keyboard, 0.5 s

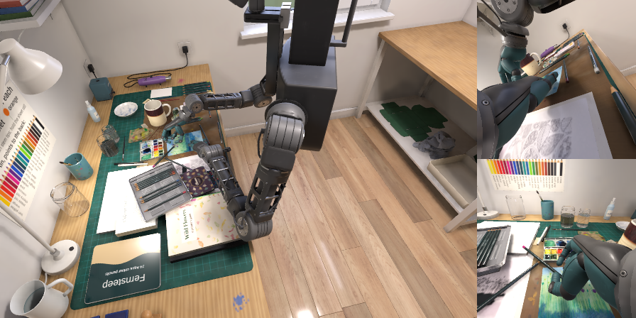R -357 886 900, -6 85 -52, -100 -2 8, 8, tips 17 31 106, 18 63 108, 7 43 74, -10 40 66. L -217 952 874, -15 97 21, 55 26 -80, 21, tips 55 -104 75, 24 -134 108, 5 -146 109, -15 -135 107. Base. Camera 1678, -3 75 67, 100 5 0

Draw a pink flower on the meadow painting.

R> a11 r7 s2 i15 e11 x1 index 0 -1 0 L> x15
